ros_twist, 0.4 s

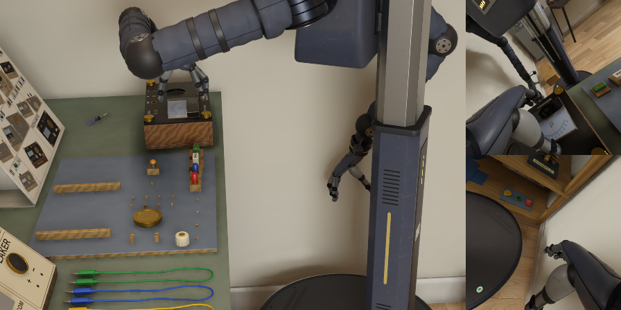R 70 -265 533, -33 -3 -94, 94 7 -33, 96, tips 15 -12 123, 21 106 124, 4 106 125, -13 107 122, -28 104 102. L 425 99 936, -1 1 -100, 88 47 0, 92, tips 15 7 124, 21 -100 126, 3 -101 125, -13 -101 122, -28 -100 105. Base. Camera -462 1712 1658, 38 -82 -44, -91 -41 -4

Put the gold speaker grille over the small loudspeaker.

right_twist: {linear: {x: 0.000, y: 0.000, z: 0.000}, angular: {x: 0.00, y: 0.00, z: 0.00}}
right_gripper: {position: 0.096}
right_thumb: {thumb_x: 0.000, thumb_y: 0.000, thumb_z: 0.000}
right_index: {index_x: 0.000, index_y: 0.000, index_z: 0.000}
right_middle: {middle_x: 0.000, middle_y: 0.000, middle_z: 0.000}
right_ring: {ring_x: 0.000, ring_y: 0.000, ring_z: 0.000}
right_little: {little_x: 0.000, little_y: 0.000, little_z: 0.000}
left_twist: {linear: {x: 0.000, y: 0.000, z: 0.000}, angular: {x: 0.00, y: 0.00, z: 0.00}}
left_gripper: {position: 0.096}
left_thumb: {thumb_x: 0.000, thumb_y: 0.011, thumb_z: -0.003}
left_index: {index_x: 0.005, index_y: -0.011, index_z: -0.003}
left_middle: {middle_x: 0.004, middle_y: -0.013, middle_z: -0.001}
left_ring: {ring_x: 0.005, ring_y: 0.146, ring_z: -0.130}
left_little: {little_x: 0.017, little_y: 0.156, little_z: -0.094}
cmd_vel: {linear: {x: 0.000, y: 0.000}, angular: {z: 0.000}}
